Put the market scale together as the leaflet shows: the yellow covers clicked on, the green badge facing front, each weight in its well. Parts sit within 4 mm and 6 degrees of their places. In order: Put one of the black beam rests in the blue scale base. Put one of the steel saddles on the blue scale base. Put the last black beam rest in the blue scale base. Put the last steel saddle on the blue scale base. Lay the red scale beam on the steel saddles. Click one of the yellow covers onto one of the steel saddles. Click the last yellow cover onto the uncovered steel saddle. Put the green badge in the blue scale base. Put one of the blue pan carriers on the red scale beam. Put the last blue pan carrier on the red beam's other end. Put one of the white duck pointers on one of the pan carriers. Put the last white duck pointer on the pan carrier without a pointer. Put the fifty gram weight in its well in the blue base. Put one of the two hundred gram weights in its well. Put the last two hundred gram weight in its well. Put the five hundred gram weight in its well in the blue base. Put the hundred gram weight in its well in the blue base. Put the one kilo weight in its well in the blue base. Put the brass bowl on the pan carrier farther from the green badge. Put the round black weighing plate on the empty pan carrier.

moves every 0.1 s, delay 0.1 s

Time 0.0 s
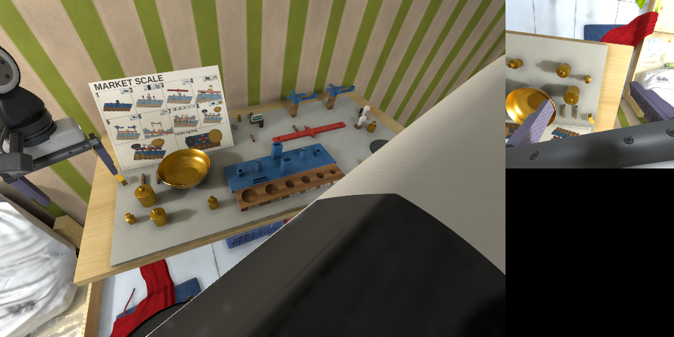C547 R415585318500600500423500436110e404549231 E461547

hold
B500499499
B501495497
B503490495
B504485492
B505481489
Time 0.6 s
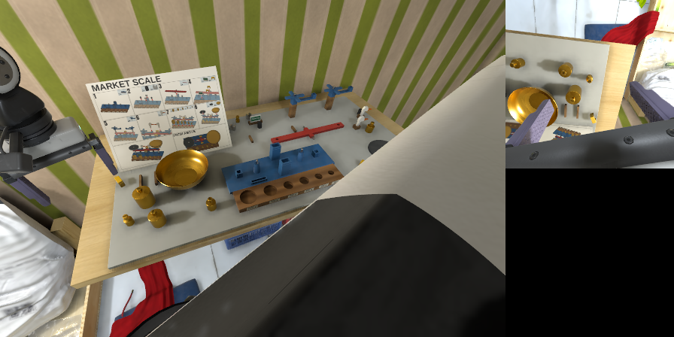C547 R415585318500600500423500436110e405549233 E461547

B506476486
B507471484
B508467482
B509464480
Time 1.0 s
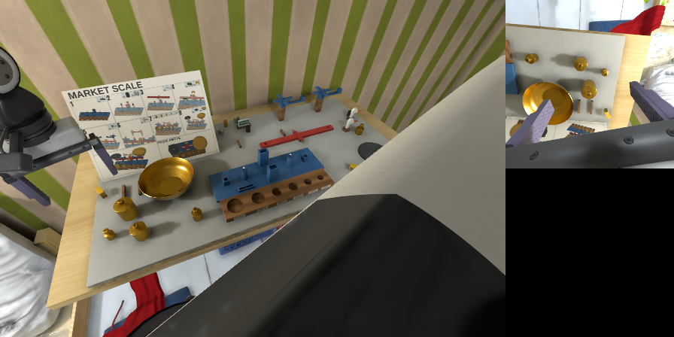C547 R415585318500600500423500436110e404549231 E461547

B510461478
B510458476
B510456475
B511454474
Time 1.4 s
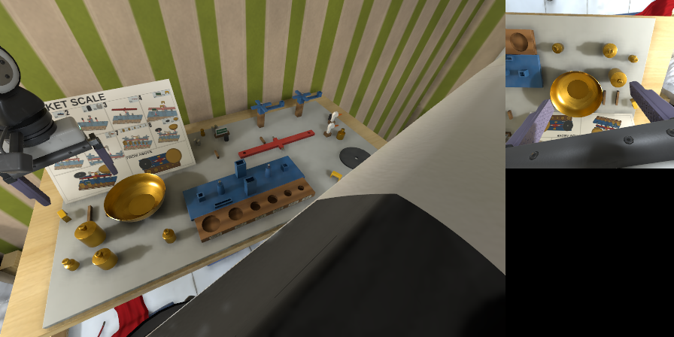C547 R415585318500600500423500436110e406549234 E461547

B511453474
B511453474
B511453474
B511453474
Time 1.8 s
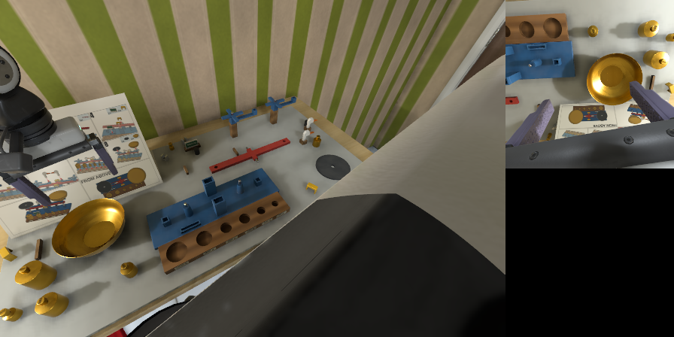C547 R415585318500600500423500436110e406549234 E461547

B511454474
B511456475
B510459476
B509461478
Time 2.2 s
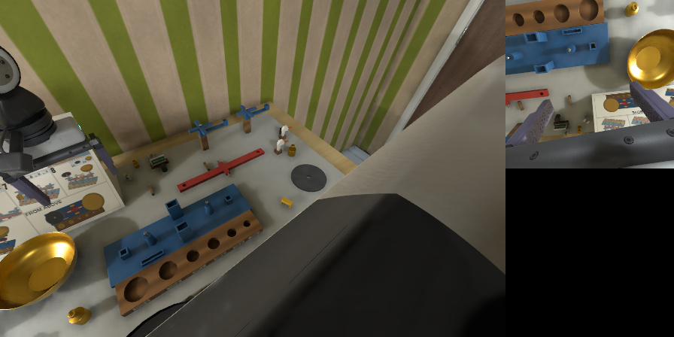C547 R415585318500600500423500436110e406549234 E461547

B508464480
B508468482
B507472484
B506477487
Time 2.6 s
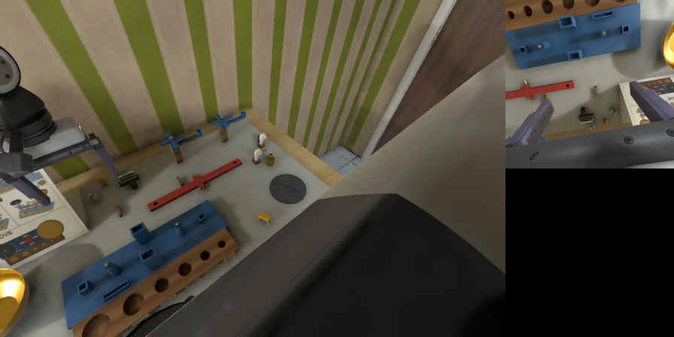C547 R415585318500600500423500436110e405549233 E461547

B505481489
B504486492
B503491495
B501496498
